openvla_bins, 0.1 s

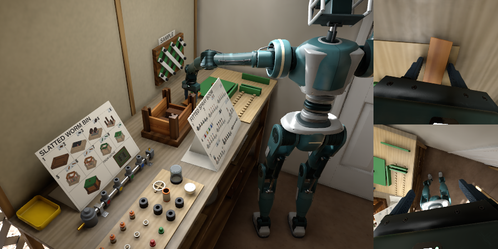R 750 -576 1614, 1 80 59, 100 0 -1, 110. L 27 -160 1834, 1 81 59, -78 -36 50, 61. Base. Camera 1835, -1 -80 -59

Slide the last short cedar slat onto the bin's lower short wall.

128 128 128 128 128 128 255 128 128 128 128 127 127 49 128 128 128
